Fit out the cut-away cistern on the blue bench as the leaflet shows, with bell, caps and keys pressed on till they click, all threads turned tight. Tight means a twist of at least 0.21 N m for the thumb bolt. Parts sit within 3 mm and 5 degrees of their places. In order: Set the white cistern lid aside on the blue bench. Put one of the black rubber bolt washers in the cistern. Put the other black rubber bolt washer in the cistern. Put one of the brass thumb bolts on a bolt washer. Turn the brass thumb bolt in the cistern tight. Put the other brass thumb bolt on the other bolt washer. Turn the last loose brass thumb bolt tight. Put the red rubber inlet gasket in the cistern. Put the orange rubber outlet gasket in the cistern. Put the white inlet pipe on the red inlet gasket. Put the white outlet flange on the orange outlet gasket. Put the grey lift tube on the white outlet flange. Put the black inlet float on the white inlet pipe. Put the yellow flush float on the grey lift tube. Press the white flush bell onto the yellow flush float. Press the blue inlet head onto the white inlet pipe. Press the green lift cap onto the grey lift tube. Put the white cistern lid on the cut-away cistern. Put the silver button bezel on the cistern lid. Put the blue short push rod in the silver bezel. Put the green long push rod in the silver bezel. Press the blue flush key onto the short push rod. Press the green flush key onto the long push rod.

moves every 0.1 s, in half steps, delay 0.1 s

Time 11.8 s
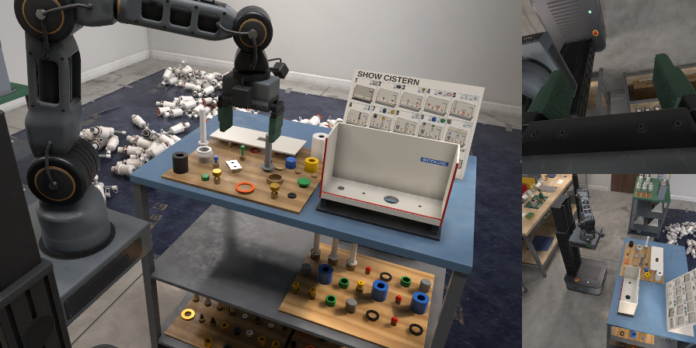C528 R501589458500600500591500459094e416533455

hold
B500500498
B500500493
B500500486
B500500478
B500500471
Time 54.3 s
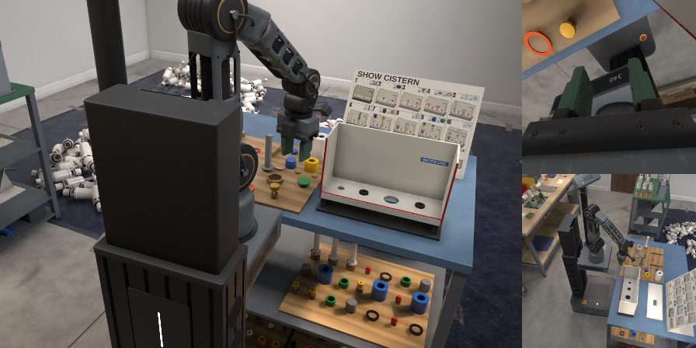C528 R527631519501600499576499436044e483533465

R408538550501516502500
R406538549502516501500
R406538551502514501500
R406538551501514502500
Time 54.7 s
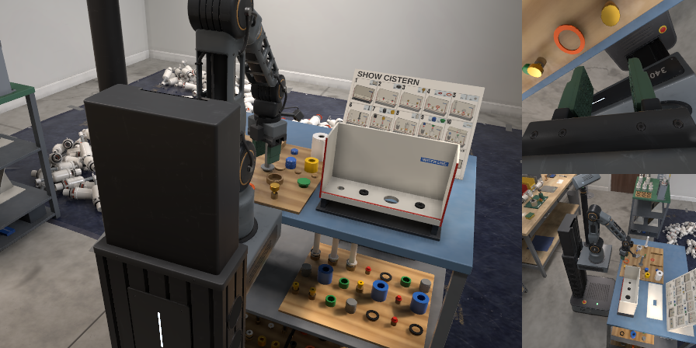C528 R508639530501600500569499427044e486533469

R408540552501516502500
R408538550501516502500
R408538550501514502500
R408538550500514500500
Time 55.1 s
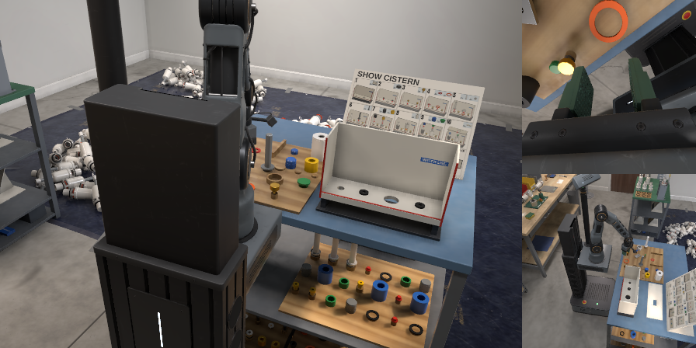C528 R489647540500600499560499420044e487534481

R413538547500514500500
R436540533501510502500
R465540519
R488526507501502502500
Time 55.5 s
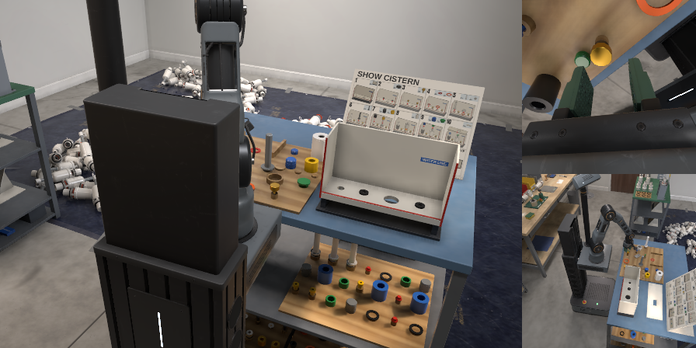C528 R474655548500600499554499416044e482537495

R495510503
hold
hold
R499514502
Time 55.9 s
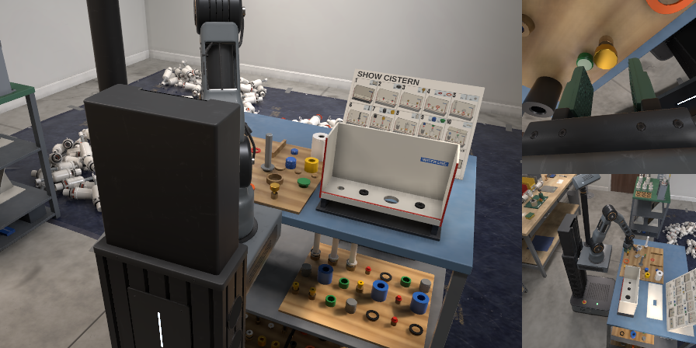C528 R473657549500600500553500415044e481539499

R497526503501500498500
R497532503
R498530501
R500518500
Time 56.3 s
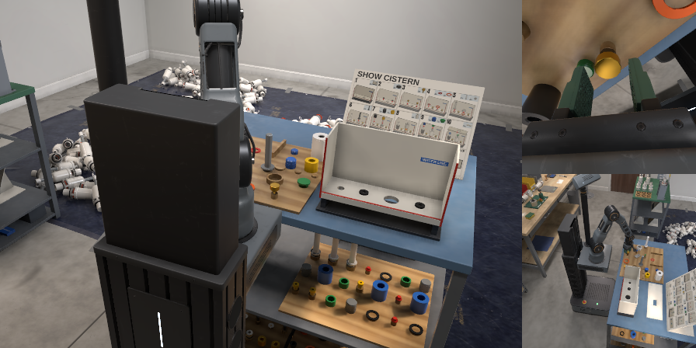C528 R472662549500600500553500415044e480540503

hold
hold
R500500500500500500472
hold
hold
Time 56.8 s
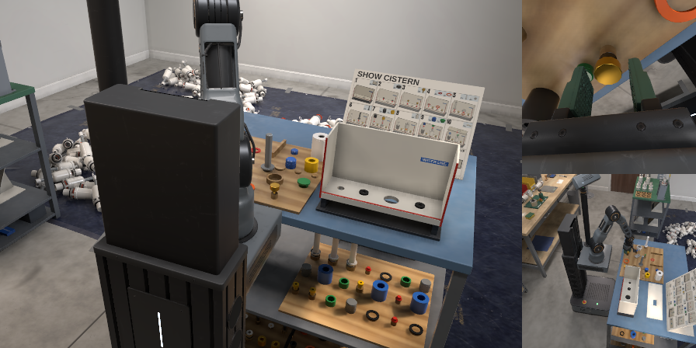C528 R472664549500600500553500415044e480541505

hold
hold
hold
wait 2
R501478498
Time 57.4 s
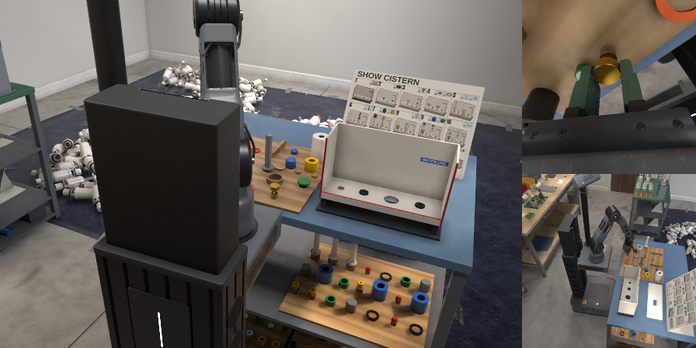C528 R472664549500600500553500415027e480541505

R501450498
R500420500
R500400500
R504390499
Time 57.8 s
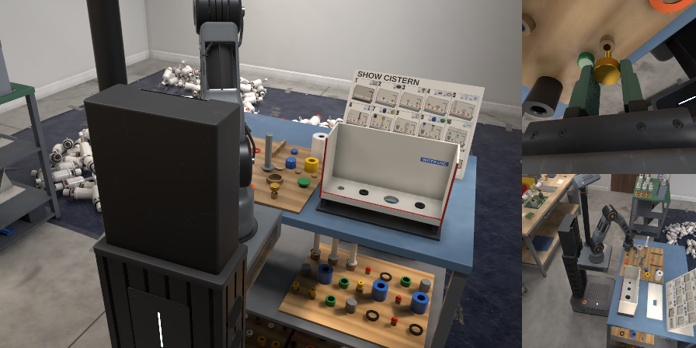C528 R472654549500600500553500415027e482538497

R512390493
R533402480
R556422464498502499500
R578452448
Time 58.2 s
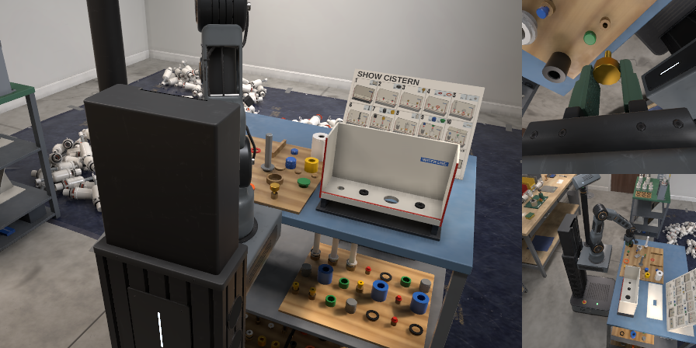C528 R475632547500600500553500415027e485533478

R588478441500504500500
R593494438500504500500
R595500438498504499500
R595502438498504499500
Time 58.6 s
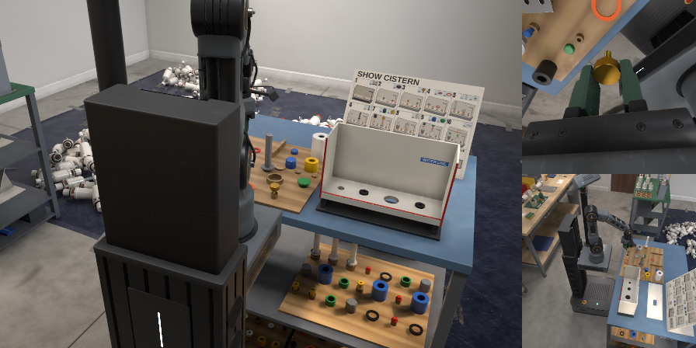C528 R493625536499600501552501414027e486533462

R595502438499504498500
R596500437499504498500
R598500437
R598500437498504499500
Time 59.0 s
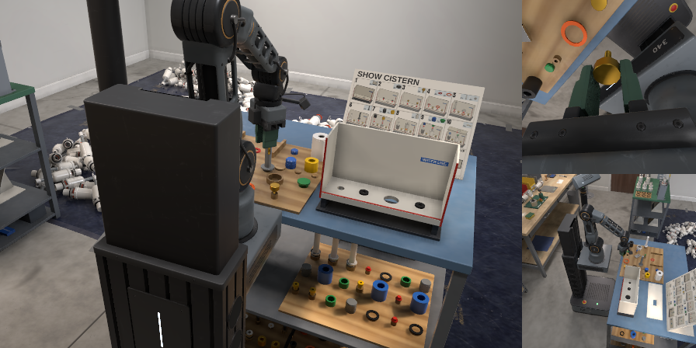C528 R512625523499600500549501413027e480534456

R597500439
R599500441499504498500
R600502444
R605502450499504498500
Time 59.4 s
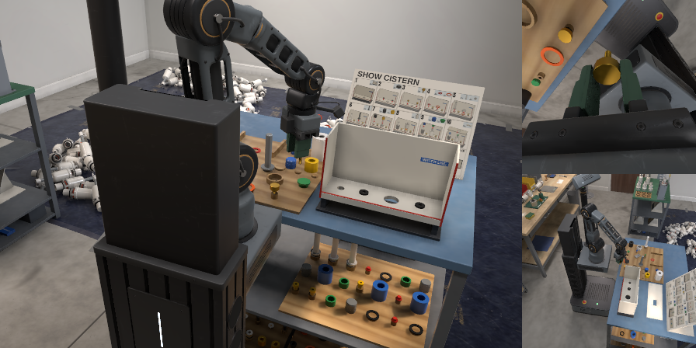C528 R533625511499600500547501412027e477534462

R607500456
R609500461500504500500
R610500466
R610502468498504499500
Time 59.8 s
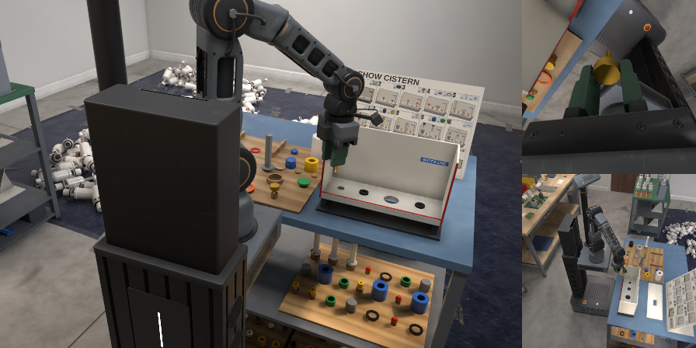C528 R554625501499600500545501411027e488533470

R612502468499504498500
R613502469
R612506473501504498500
R610518489
